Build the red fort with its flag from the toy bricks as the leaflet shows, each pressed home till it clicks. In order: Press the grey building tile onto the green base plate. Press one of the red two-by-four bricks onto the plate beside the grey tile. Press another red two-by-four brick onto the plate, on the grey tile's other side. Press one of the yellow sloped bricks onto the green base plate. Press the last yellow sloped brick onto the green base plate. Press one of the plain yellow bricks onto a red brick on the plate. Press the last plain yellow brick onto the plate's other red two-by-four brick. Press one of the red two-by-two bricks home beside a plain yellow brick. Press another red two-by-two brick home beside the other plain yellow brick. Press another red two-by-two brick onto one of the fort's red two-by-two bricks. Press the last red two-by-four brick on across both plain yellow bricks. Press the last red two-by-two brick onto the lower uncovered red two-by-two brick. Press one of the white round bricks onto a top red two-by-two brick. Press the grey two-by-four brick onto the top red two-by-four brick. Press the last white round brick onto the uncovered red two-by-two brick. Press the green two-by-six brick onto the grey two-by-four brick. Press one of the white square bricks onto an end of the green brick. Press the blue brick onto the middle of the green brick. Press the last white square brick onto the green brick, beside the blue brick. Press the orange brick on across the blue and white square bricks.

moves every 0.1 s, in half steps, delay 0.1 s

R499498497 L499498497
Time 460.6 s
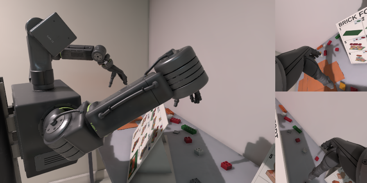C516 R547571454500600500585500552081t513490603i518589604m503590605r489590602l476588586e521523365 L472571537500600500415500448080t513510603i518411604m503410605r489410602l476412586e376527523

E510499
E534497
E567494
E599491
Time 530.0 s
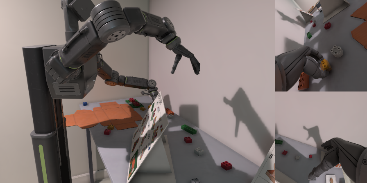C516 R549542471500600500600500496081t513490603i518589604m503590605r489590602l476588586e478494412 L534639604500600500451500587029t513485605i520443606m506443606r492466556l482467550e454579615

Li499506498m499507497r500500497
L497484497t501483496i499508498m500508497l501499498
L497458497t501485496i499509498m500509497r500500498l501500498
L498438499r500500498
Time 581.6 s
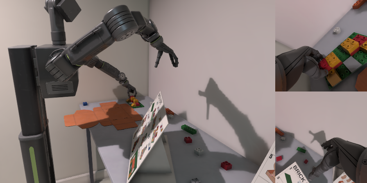C516 R534542515500600500597500525081t513490603i518589604m503590605r489590602l476588586e484494438 L488633677500600500405499468025t513481604i521443605m505443605r492464548l482465543e414549636

L499516498i497519494
hold
hold
L497514499
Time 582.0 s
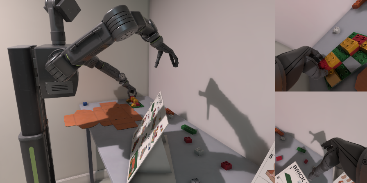C516 R534542514500600500597500525081t513490603i518589604m503590605r489590602l476588586e484494438 L489633677500600500405500468025t512481604i520443605m503443604r492464547l481465543e415550636

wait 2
L497508499t502479494i499510498m501510497
L497504499t500501500i500501500m500501500
L497500499i500499500m500499500
Lt500501500i500498500m499498500
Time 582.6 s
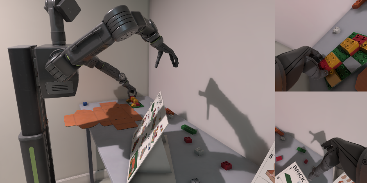C516 R535542515500600500597500525081t513490603i518589604m503590605r489590602l476588586e484494438 L489633677500600499405499468028t512483604i520443605m503443605r492464547l481465543e415550636

L496496498t500501500i500497500m499498500
L497490495t500501500i500497500m500497500
L500468488t500508500i500492500m501492500r500500502l500500501e497472507
L504448476502502499500t500508500i500490500m502489500r500501503l501502503e490452511
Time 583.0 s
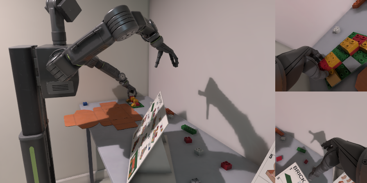C516 R535542515500600499597500525081t513490603i518589604m503590605r489590602l476588586e484494438 L488633677499600499405499468032t512485604i520439605m503440605r492464547l481465543e414549636

L515446443500508500500i500492500m502492500r500502506l501502505e488448510
L527458405500514500500t500502500l500501502e488458508
L537476376500518500500r500500503l500500501e495476503
L543488363500520500500r500500503l500500501e504490500
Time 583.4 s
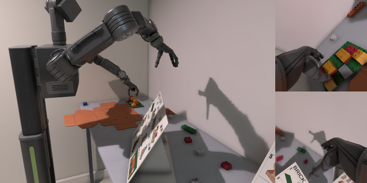C516 R535542515500600499597500525081t513490603i518589604m503590605r489590602l476588586e484494438 L491626668499600500404499472048t512492604i520430605m505431605r492466553l482467547e412541638

L544498358499520498500r500500502l501501502e517494496
L544500358499520498500l501501502
L544502358499520498500r500500501
L543504356500520500500l500500501
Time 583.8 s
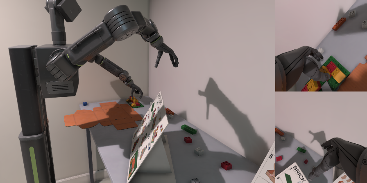C516 R535542515500600499597500525081t513490603i518589604m503590605r489590602l476588586e484494438 L499625645499600500401499483048t512491604i520430605m505431605r492466555l482468549e414540638

L543504356500520500500
L544504358500520500500
L542504359499520498500e561514477
L544504358499520498500l500500501
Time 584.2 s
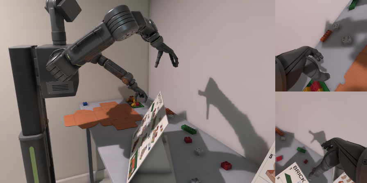C516 R535542515500600499597500525081t513490603i518589604m503590605r489590602l476588586e484494438 L506626622499600500400499494048t512491604i520430605m505431605r492466555l482468549e420542636

L544504358499520498500
L544504358500520500500
L542504359500522500500
L542504359500522500500e581516448
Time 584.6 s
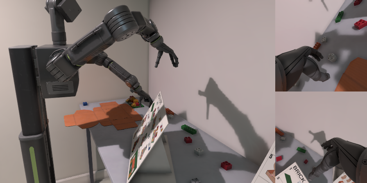C516 R535542515500600499597500525081t513490603i518589604m503590605r489590602l476588586e484494438 L514627600499600500400499506048t512491604i520430605m505431605r492466555l482468550e431544631

L544504360499520498500
L544504360499520498500
L544504360499520498500
L542504362500520500500e576514423
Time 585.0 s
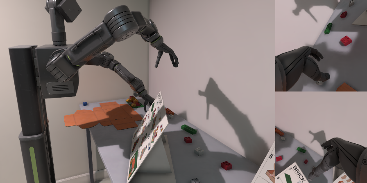C516 R535542515500600499597500525081t513490603i518589604m503590605r489590602l476588586e484494438 L522628577500600500402500517048t512491604i520430605m505431605r492466555l482468550e444548622

L542504361499520498500e577516413
L539504368499518498500e568510414
L532512394499516498500e553518423
L522516424
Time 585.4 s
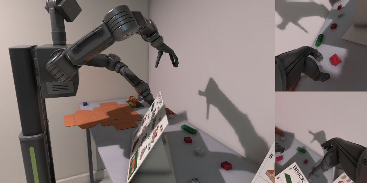C516 R535542515500600499597500525081t513490603i518589604m503590605r489590602l476588586e484494438 L529629555500600500404500528048t512491604i520430605m505431605r492466555l482468550e456550609

L511514457
hold
L498502494
hold
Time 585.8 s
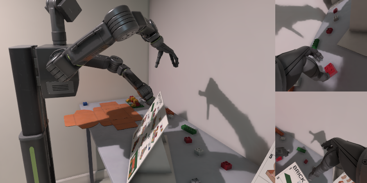C516 R535542515500600500597500525081t513490603i518589604m503590605r489590602l476588586e484494438 L531631548500600500405500531048t512491604i520430605m505431605r492466555l482468550e461552602

hold
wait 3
L498500504
L496500505
hold
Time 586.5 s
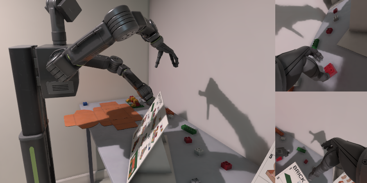C516 R535542515500600500597500525081t513490603i518589604m503590605r489590602l476588586e484494438 L531632548500600500405500531048t512491604i520430605m505431605r492466555l482468550e461553602

hold
L497500499
hold
hold
L493514500500502500500t500495500i500505500m501504500
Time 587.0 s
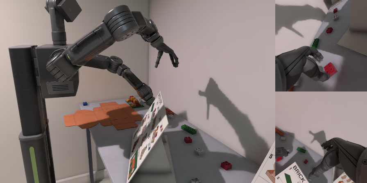C516 R535542515500600500597500525081t513490603i518589604m503590605r489590602l476588586e484494438 L531632548500600500405500531048t512491604i520430605m505431605r492466555l482468550e460553602

L487528499m501505500
L488540500t500495500i500505500
L493538500500502500500t500496500i500505500m500504500
L494528499t500496500i500505500m500504500
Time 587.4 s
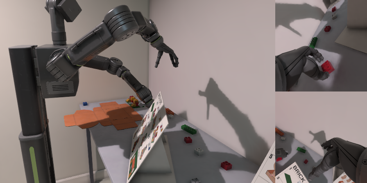C516 R535542515500600500597500525081t513490603i518589604m503590605r489590602l476588586e484494438 L530636548500600500405500532039t512487604i520435605m506435605r492466555l482468550e460555602

Lt500496500i500505500m500504500
Lt500496500i500505500m500504500
Lt500496500i500505500m500504500
Lt500499500i500501500m500504500
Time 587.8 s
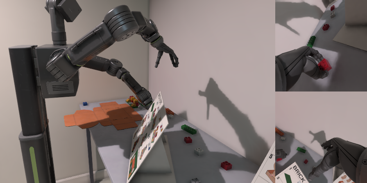C516 R535542515500600500597500525081t513490603i518589604m503590605r489590602l476588586e484494438 L530639548500600500405500533030t512483604i520441605m506440605r492466555l482468550e460558600

Lt500501500i500499500m500504500
Lt501494499i500503499m500501499l500500499
Lt501487498i499506499m499503499r500500498l501500498
L497484502t502482496i499509498m499505498
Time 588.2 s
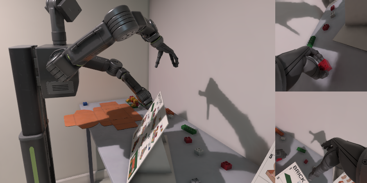C516 R535542515500600500597500525081t513490603i518589604m503590605r489590602l476588586e484494438 L530639548500600500405500533029t512483604i520442605m506442605r492466555l482468550e460558600

L496460505500498500500t501484496r500500497l501500498
L490440525502494499500i499510498m500507498l501500498e491458534
L480434558500486500500m500508498r500500498e476454556
L469446593500480500500r500500498l500500498e458460572
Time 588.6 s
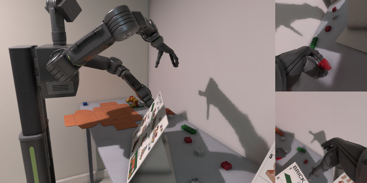C516 R535542515500600500597500525081t513490603i518589604m503590605r489590602l476588586e484494438 L529633550500600500405500531027t512481604i520442606m505441605r492466552l483468547e459555603

L462462615500476500500e444470579
L459478626500476500500i499509498m500507498r500500498l500500498e434478578
L457488630500476500500e431486570
L458492631500474500500m500506498r500500498l500499498e430488564
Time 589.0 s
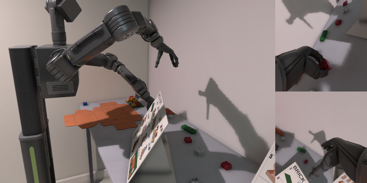C516 R535542515500600500597500525081t513490603i518589604m503590605r489590602l476588586e484494438 L523627568500600500402501518027t512482604i520442606m505442605r492466550l483468545e451549615

L458494631501474502500e432484558
L458494631501474502500
L458494631501474502500r500499499l500499499
L458492631500474500500
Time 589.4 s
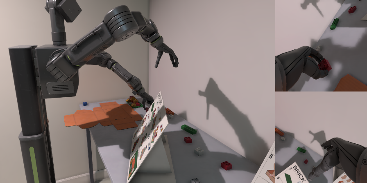C516 R535542515500600500597500525081t513490603i518589604m503590605r489590602l476588586e484494438 L517626590500600500400500504027t512482604i520442606m505442605r492466549l482467544e439547626

L457494630500474500500
L457494630500474500500e437484531
L457494630500476500500r499499499l500499500e441484526
L458492631500476500500e447482522
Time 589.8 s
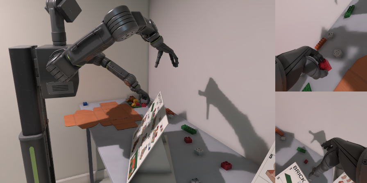C516 R535542515500600500597500525081t513490603i518589604m503590605r489590602l476588586e484494438 L510625611500600499401500489027t512482604i520442606m506442605r492465548l482466543e427545633

L458494631503474501500
L459496629503474501500
L461500625503474501500
L465512605500478500500
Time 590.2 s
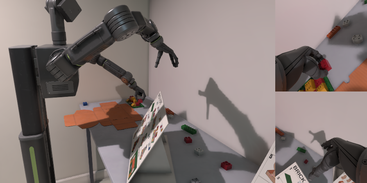C516 R535542515500600500597500525081t513490603i518589604m503590605r489590602l476588586e484494438 L504625633500600500403500475027t512482604i520442606m506442605r491465547l482465543e418542636

L474526574500484500500
L485530543
L493520519
hold
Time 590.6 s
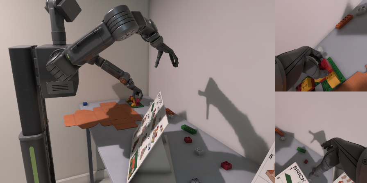C516 R535542515500600499597500525081t513490603i518589604m503590605r489590602l476588586e484494438 L500629645500600499406500467027t512482604i520442606m506442605r491465547l482465543e415543637

hold
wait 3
L500498496
hold
hold
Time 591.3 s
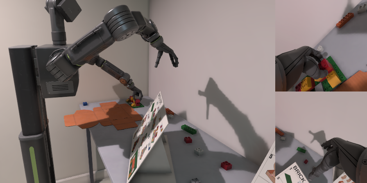C516 R535542515500600499597500525081t513490603i518589604m503590605r489590602l476588586e484494438 L500630646500600500406500467027t512482604i520442606m506442605r491465547l482465543e415544637

hold
L496500500501498497500
L493504507500496496500
L493506507
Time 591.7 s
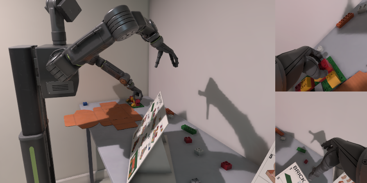C516 R535542515500600499597500525081t513490603i518589604m503590605r489590602l476588586e484494438 L500630646500600500406500466027t512482604i520442606m506442605r491465547l482465543e415544637

L495506503
L498504501
L499504498
L499504498
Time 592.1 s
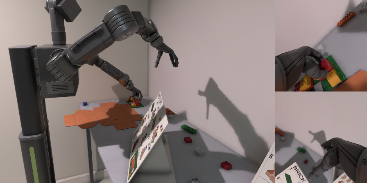C516 R535542515500600499597500525081t513490603i518589604m503590605r489590602l476588586e484494438 L499631647502600499406501465027t512482604i520442606m506442605r491465547l482465543e414545637

hold
L498504497
L498504497
hold
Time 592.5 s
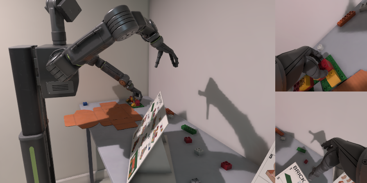C516 R535542515500600499597500525081t513490603i518589604m503590605r489590602l476588586e484494438 L499632647502600500406501465027t512482604i520442606m506442605r491465547l482465543e415545637

hold
L499502498t502481496i499511497m499509497
L499504498t504469489i498517494m499515494
L499508498t505461483i498521492m499518492
L498512497t505461482m499518491
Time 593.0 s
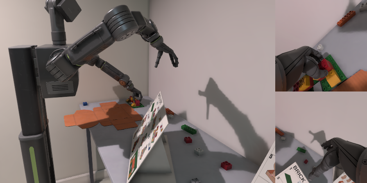C516 R535542515500600500597500525081t513490603i518589604m503590605r489590602l476588586e484494438 L499632647502600500406502465026t512481604i520443605m505443605r491465547l482465543e415546637

L498516497t505460481i497521492m499518491
L498518497
L499516498m500518492r500499499
hold
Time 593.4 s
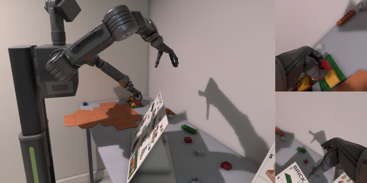C516 R534542515500600500597500525081t513490603i518589604m503590605r489590602l476588586e484494438 L500633647502600500406502465025t511481604i519443605m503443604r491464547l482465543e416546636

hold
hold
L497508499t503478494i499511497m501510497
L497502499t500499500i500500501m500501500
L497500499t500501500i500499500m500499500e507494500
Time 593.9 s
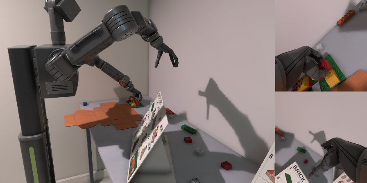C516 R535542515500600500597500525081t513490603i518589604m503590605r489590602l476588586e484494438 L500633647502600500406502465026t511481604i519443605m504443605r491464547l482465543e416546636

L497498499t500501500i500499500m499499500
Lt500501500i500498500m500498500
L498492497t500502500i500497500m500497500
L500470493500502500500t501508499i500491499m500490500r500501503l500501502
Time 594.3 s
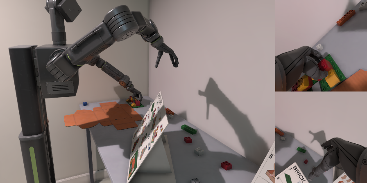C516 R535542515500600499597500525081t513490603i518589604m503590605r489590602l476588586e484494438 L500633647502600499406501465031t511484604i519440606m503440605r491464547l482465543e416545636

L503450482500506500500t502510500i501490500m501489501l500502503
L511446447500522500500t502507500i501492500m501492500r500502506l501502505
L522454412500540500500t501502500m502497500r500500503l500500503
L530472383500554500500r500500503l500500503
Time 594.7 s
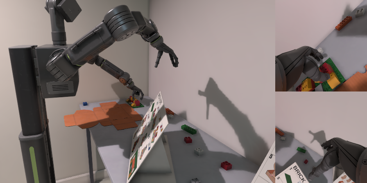C516 R535542515500600499597500525081t513490603i518589604m503590605r489590602l476588586e484494438 L501627643502600499404501471049t512492604i519431606m504430605r492465551l482467547e414543637

L533486370501560502500t500499500r500500502
L532494365501562502500e554488484
L534496364500562500500l501500501e567486478
L533496362500562500500r500500501
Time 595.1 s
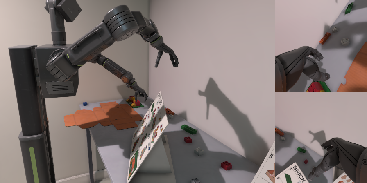C516 R535542515500600499597500525081t513490603i518589604m503590605r489590602l476588586e484494438 L506624622501600500400501504048t512491604i520430606m505430605r492465554l482467549e419541636

L534498364500562500500
L533498362500562500500l500500501
L534500364500562500500r500501501
L533498362500562500500
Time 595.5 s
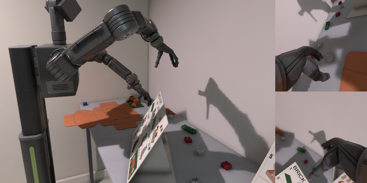C516 R535542515500600499597500525081t513490603i518589604m503590605r489590602l476588586e484494438 L512624600500600500408500538048t512491604i520430606m505430605r492465555l482467550e431539632

L533498362500562500500
L531498364500562500500e570538446
L531498364500562500500e570542439
L532498368499562498500e570540431
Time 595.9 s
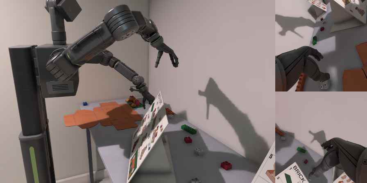C516 R535542515500600499597500525081t513490603i518589604m503590605r489590602l476588586e484494438 L518624579500600500426499568048t512491604i520430606m505430605r492466555l482467550e442544624

L529498375499558498500
L525498394499546498500
L518498417500532500500
L510498449500518500500
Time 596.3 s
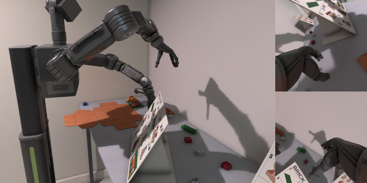C516 R535542515500600500597500525081t513490603i518589604m503590605r489590602l476588586e484494438 L523624559500600500450500587048t512491604i520430606m505430605r492466555l482467550e453549613

L504498473
hold
hold
hold
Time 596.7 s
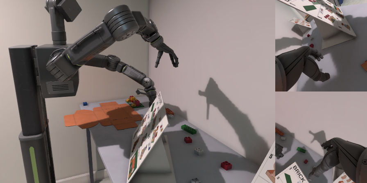C516 R535542515500600500597500525081t513490603i518589604m503590605r489590602l476588586e484494438 L524624554500600500455500589048t512491604i520430606m505430605r492466555l482467550e456551609

hold
hold
hold
L497500502
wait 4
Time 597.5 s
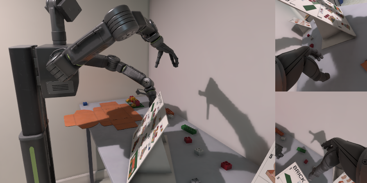C516 R535542515500600500597500525081t513490603i518589604m503590605r489590602l476588586e484494438 L524624555500600500455500589048t512491604i520430606m505430605r492466555l482467550e456551609

B503499496
B511496485
B523491470
B534486457
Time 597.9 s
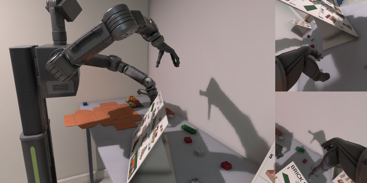C516 R537541511500600499598500522081t513490603i518589604m503590605r489590602l476588586e485494436 L528624551500600500457500591048t512491604i520430606m505430605r492466555l482467550e460551608

B541483447
B544481443
B543481443
B539483449
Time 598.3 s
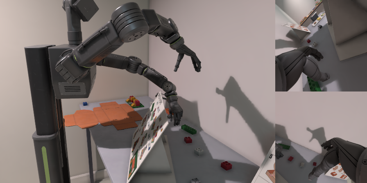C516 R557543484499600500600501506081t513490603i518589604m503590605r489590602l476588586e491494420 L553625525499600500472500596048t512491604i520430606m505430605r492466555l482467550e491552593

B531487459
B520492473
hold
hold
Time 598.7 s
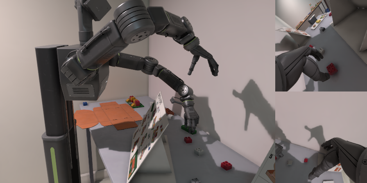C516 R565542463500600500600500496081t513490603i518589604m503590605r489590602l476588586e493494406 L567625505499600501483499599048t512491604i520430606m505430605r492466555l482467550e516551578

hold
hold
hold
hold
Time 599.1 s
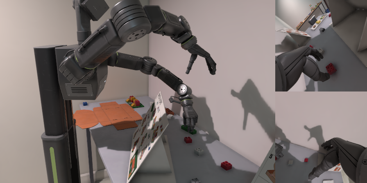C516 R564541466500600499600500496081t513490603i518589604m503590605r489590602l476588586e493494406 L565624507500600500483500598048t512491604i520430606m505430605r492466555l482467550e516551578

hold
L496496502
hold
hold
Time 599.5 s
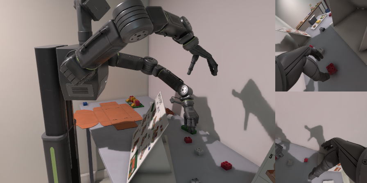C516 R564542465500600500600500496081t513490603i518589604m503590605r489590602l476588586e494494406 L566624506500600500483500598048t512491604i520430606m505430605r492466555l482467550e516551578

hold
hold
hold
L497514500
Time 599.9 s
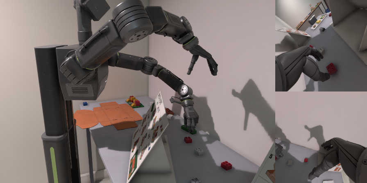C516 R565542465500600500600500496081t513490603i518589604m503590605r489590602l476588586e494494406 L566624506500600500483500598048t512491604i520430606m505430605r492466555l482467550e516551578

L497530500
L497542500
L499540502
L497528500498502499500
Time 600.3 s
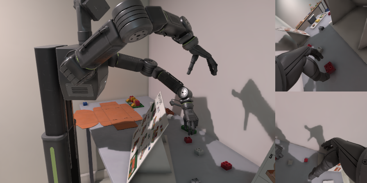C516 R564542465500600500600500496081t513490603i518589604m503590605r489590602l476588586e494494406 L566629506500600500483500598048t512491604i520430606m505430605r492466555l482467550e516554577

hold
hold
hold
hold
L501514496t500497500i500502500m500503500
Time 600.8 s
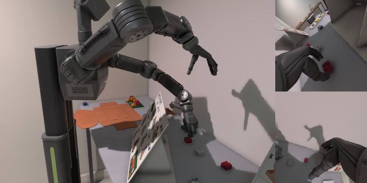C516 R564542465500600500600500496081t513490603i518589604m503590605r489590602l476588586e494494406 L566632506500600500484500599048t512491604i520430606m505430605r492466555l482467550e515557576

L503528490t500495500i500505500m500505500
L503538490t500495500
L502538494t500495500i500505500m500505500
L500528497t500496500i500505500m500505500
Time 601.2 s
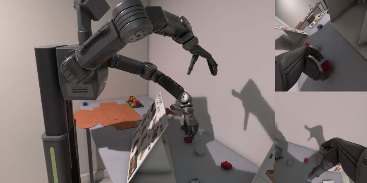C516 R564542465500600500600500496081t513490603i518589604m503590605r489590602l476588586e494494406 L566635505500600500484500599041t512488604i520434606m505434605r492466555l482467550e515560573

Lt500496500i500505500m500505500
Lt500497500i500506500m500505500
Lt500496500i500506500m500505500
Li500506500m500505500
